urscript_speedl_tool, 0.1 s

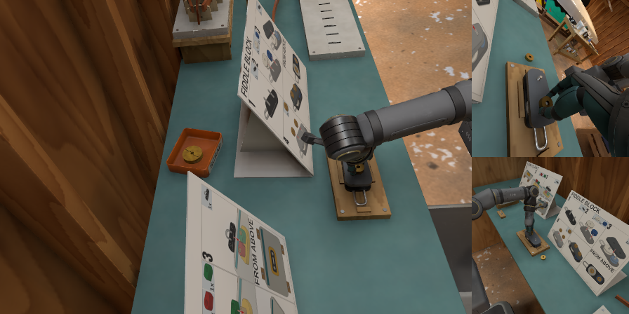R 188 660 512, -1 100 1, 73 0 68, 12, tips 11 22 105, 13 56 105, 6 38 52. Base. Camera 724, -9 76 65, 99 12 0

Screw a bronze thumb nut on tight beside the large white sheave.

speedl(in_tool([-0.004, 0.002, 0.006, 0.01, -0.05, 0.08]), a=5)
rq_move(255)
set_thumb([0.000, 0.000, 0.000])
set_index([0.000, 0.000, 0.000])
set_middle([0.000, 0.000, 0.000])
set_base([0.000, 0.000, 0.00])
